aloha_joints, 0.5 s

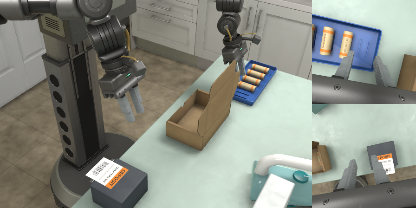R joints 125 49 -117 107 -71 6 -38, 568 -365 274, 34 2 -94, 7 -100 0, 30. L joints 101 25 -119 100 -60 -14 -14, 600 207 89, 34 2 -94, 5 -100 0, 40. Torso joints 782. Base. Camera 1031 -893 863, -47 62 -62, 80 60 0
[1.760, 0.437, -2.081, 1.743, -1.039, -0.242, -0.239, 0.37, 2.188, 0.861, -2.046, 1.867, -1.246, 0.100, -0.655, 0.28, 0.782, 0.000, 0.000, 0.000]

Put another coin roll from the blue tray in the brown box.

[1.752, 0.534, -2.128, 1.703, -0.962, -0.231, -0.385, 0.37, 2.188, 0.860, -2.045, 1.866, -1.247, 0.101, -0.655, 0.28, 0.782, 0.000, 0.000, 0.000]
